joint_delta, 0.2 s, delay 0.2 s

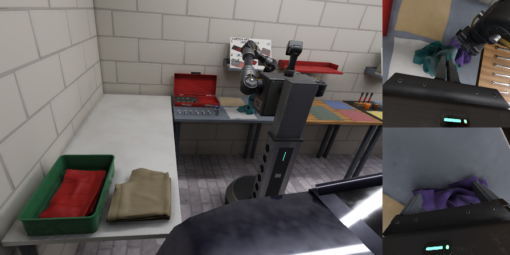R joints 93 2 -126 58 -60 22 6, 627 -115 813, -3 2 -100, -58 -82 0, 110. L joints 124 -6 -111 111 -69 -5 24, 514 -14 1036, 53 0 -85, -2 -100 -1, 5. Torso joints 707. Base. Camera -1390 853 1626, 88 -13 -46, -11 -99 7

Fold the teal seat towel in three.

R500501500501500499500500 L548544528531490509476498 B500500500
